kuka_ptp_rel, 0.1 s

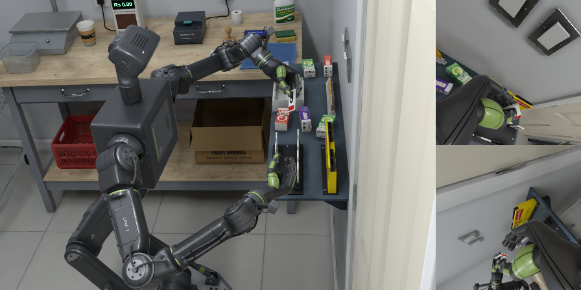R joints 33 51 -22 107 124 -42 96, 501 -141 207, 5 84 54, 62 39 -68, 27, tips 15 26 125, 24 68 126, 7 67 126, -10 41 66, -21 39 59. L joints 74 61 -43 123 73 -72 125, 491 156 241, 32 -87 -38, -79 -46 39, 0, tips 15 -38 124, 24 -52 125, 6 -53 125, -10 -42 56, -22 -42 51. Torso joints 411. Base. Camera 707 -1403 1188, -24 78 -58, 97 22 -10

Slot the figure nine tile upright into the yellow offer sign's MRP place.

R: GRIP(27.1)
L: PTP_REL {A1 0.80, A2 -0.74, A3 -0.80, A4 -1.18, A5 -0.15, A6 -0.90, A7 -3.83}
